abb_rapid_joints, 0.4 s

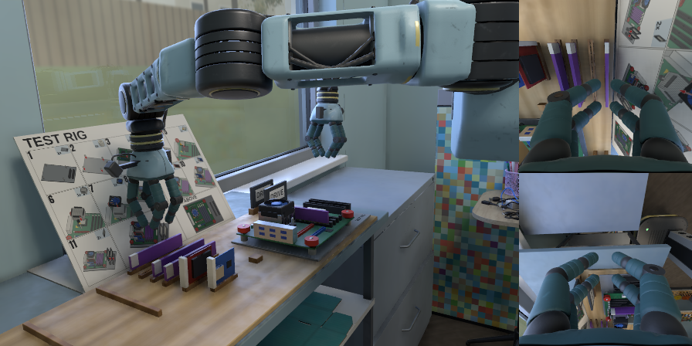R joints 98 57 -103 95 -80 79 37, 504 -264 135, 0 13 -99, -100 2 0, 17, tips 19 -17 131, 19 16 132, -19 17 131, -19 -17 131. L joints 92 35 -105 59 -81 79 23, 598 272 95, -1 -1 -100, 100 -2 -1, 12, tips 19 14 131, 19 -14 131, -19 -14 131, -19 14 131. Torso joints 680. Base. Camera -5 783 342, 56 -80 -22, -82 -56 -5
T_ROB_R: MoveAbsJ [98.3,57.2,-103.1,94.7,-79.9,78.9,37.2], vmax, fine, tool0;
T_ROB_R: g_MoveTo 17.1;
T_ROB_R: Set_thumb [18.5,-17.0,130.6];
T_ROB_R: Set_index [18.6,16.4,131.6];
T_ROB_R: Set_middle [-18.6,17.2,131.2];
T_ROB_R: Set_ring [-18.6,-17.0,131.3];
T_ROB_L: MoveAbsJ [92.1,34.6,-104.7,59.4,-81.0,79.2,22.7], vmax, fine, tool0;
T_ROB_L: g_MoveTo 11.9;
T_ROB_L: Set_thumb [18.7,14.3,130.8];
T_ROB_L: Set_index [18.6,-13.9,131.1];
T_ROB_L: Set_middle [-18.6,-13.8,130.9];
T_ROB_L: Set_ring [-18.6,14.3,130.8];
Set_torso [679.7];
Set_base [0.0,0.0,0.0];

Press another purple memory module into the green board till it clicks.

T_ROB_R: g_MoveTo 16.9;
T_ROB_R: Set_thumb [18.4,-16.4,131.5];
T_ROB_R: Set_index [18.6,16.0,130.9];
T_ROB_R: Set_middle [-18.6,17.6,131.3];
T_ROB_L: MoveAbsJ [90.1,34.0,-105.1,57.7,-81.8,77.0,21.9], vmax, fine, tool0;
T_ROB_L: g_MoveTo 11.7;
T_ROB_L: Set_index [18.6,-14.0,131.1];
T_ROB_L: Set_middle [-18.6,-13.5,131.2];
T_ROB_L: Set_ring [-18.6,13.5,131.1];
Set_base [0.0,0.1,0.0];
